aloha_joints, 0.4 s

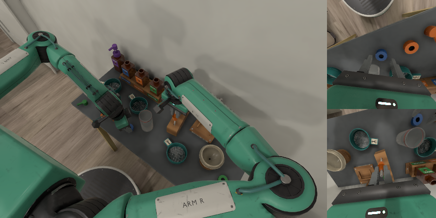R joints 110 52 -115 115 -83 77 -112, 523 -251 943, 1 0 -100, 14 99 0, 13. L joints 82 13 -101 116 68 -78 68, 422 -59 828, 13 -11 -99, 61 79 0, 54. Torso joints 591. Base. Camera 175 -392 1617, 44 25 -86, 49 -87 0
[1.424, 0.235, -1.759, 2.018, 1.182, -1.366, 1.181, 0.49, 1.922, 0.902, -1.999, 2.010, -1.445, 1.343, -1.957, 0.12, 0.591, 0.000, 0.000, 0.000]

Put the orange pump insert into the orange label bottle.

[1.424, 0.236, -1.759, 2.018, 1.182, -1.365, 1.179, 0.49, 1.996, 0.805, -1.922, 1.929, -1.317, 1.436, -1.949, 0.09, 0.590, 0.000, 0.000, 0.000]
